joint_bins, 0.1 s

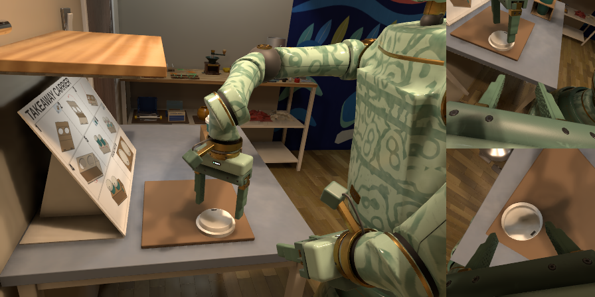R joints 98 -8 -99 71 118 -97 45, 481 104 62, 0 0 -100, 89 -45 0, 84. L joints -26 132 -24 137 61 41 160, 342 243 87, 33 -75 -57, -91 -41 1, 55. Torso joints 244. Base. Camera 482 664 437, 0 -92 -40, -100 -3 8

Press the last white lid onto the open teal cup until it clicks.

128 127 128 127 128 128 127 194 128 128 128 128 128 128 128 127 128 128 128 128
